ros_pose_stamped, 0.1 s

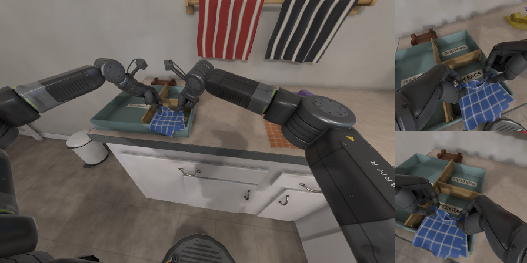R 555 169 96, -17 48 -86, 98 0 -19, 0, tips 15 39 124, 17 55 125, 7 45 63, -10 43 56, -22 42 51. L 554 251 95, -18 -44 -88, -98 1 19, 0, tips 18 -40 123, 18 -56 124, 6 -45 63, -10 -43 56, -22 -42 51. Base. Head 8 42. Camera 93 15 430, 71 10 -69, 14 -99 0
right_pose: {position: {x: 0.5552, y: 0.1690, z: 0.0956}, orientation: {x: -0.698, y: -0.665, z: -0.109, w: 0.242}}
right_gripper: {position: 0.0000}
right_thumb: {thumb_x: 0.0146, thumb_y: 0.0391, thumb_z: 0.1236}
right_index: {index_x: 0.0166, index_y: 0.0548, index_z: 0.1247}
right_middle: {middle_x: 0.0067, middle_y: 0.0446, middle_z: 0.0627}
right_ring: {ring_x: -0.0100, ring_y: 0.0431, ring_z: 0.0558}
right_little: {little_x: -0.0218, little_y: 0.0415, little_z: 0.0509}
left_pose: {position: {x: 0.5542, y: 0.2515, z: 0.0954}, orientation: {x: 0.699, y: -0.673, z: 0.091, w: 0.226}}
left_gripper: {position: 0.0000}
left_thumb: {thumb_x: 0.0179, thumb_y: -0.0402, thumb_z: 0.1228}
left_index: {index_x: 0.0185, index_y: -0.0561, index_z: 0.1239}
left_middle: {middle_x: 0.0064, middle_y: -0.0450, middle_z: 0.0629}
left_ring: {ring_x: -0.0099, ring_y: -0.0432, ring_z: 0.0561}
left_little: {little_x: -0.0218, little_y: -0.0419, little_z: 0.0510}
base: {forward: 0.0000, left: 0.0000, turn_left: 0.000}
head: {pan: 0.139, tilt: 0.732}

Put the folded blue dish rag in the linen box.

right_pose: {position: {x: 0.5838, y: 0.1690, z: 0.0883}, orientation: {x: -0.702, y: -0.658, z: -0.098, w: 0.255}}
right_thumb: {thumb_x: 0.0173, thumb_y: 0.0578, thumb_z: 0.1164}
right_index: {index_x: 0.0203, index_y: 0.0359, index_z: 0.1158}
right_middle: {middle_x: 0.0067, middle_y: 0.0447, middle_z: 0.0626}
right_ring: {ring_x: -0.0104, ring_y: 0.0427, ring_z: 0.0558}
right_little: {little_x: -0.0213, little_y: 0.0413, little_z: 0.0511}
left_pose: {position: {x: 0.5827, y: 0.2513, z: 0.0879}, orientation: {x: 0.703, y: -0.665, z: 0.078, w: 0.237}}
left_gripper: {position: 0.0005}
left_thumb: {thumb_x: 0.0178, thumb_y: -0.0562, thumb_z: 0.1158}
left_index: {index_x: 0.0193, index_y: -0.0411, index_z: 0.1175}
left_middle: {middle_x: 0.0064, middle_y: -0.0450, middle_z: 0.0628}
left_ring: {ring_x: -0.0101, ring_y: -0.0435, ring_z: 0.0560}
left_little: {little_x: -0.0212, little_y: -0.0411, little_z: 0.0513}
base: {forward: 0.0000, left: 0.0001, turn_left: 0.000}
